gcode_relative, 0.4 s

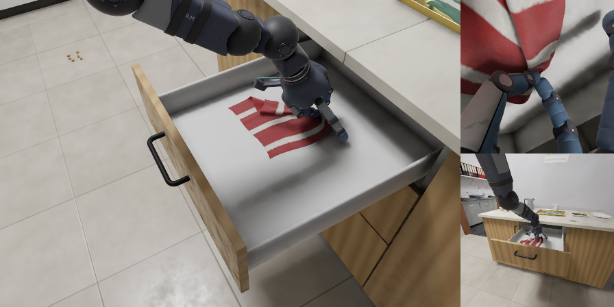R 436 -86 646, 47 0 -88, 88 -3 47, 0, tips 0 -6 147, 90 0 145, 0 7 147, -89 0 145. Base. Camera 23 -529 1204, 25 59 -77, 89 -46 -6

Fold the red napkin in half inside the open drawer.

G91 G1 X-0.1 Y-1.0 Z0.1 A2.6 B0.1 C11.4 S0.0
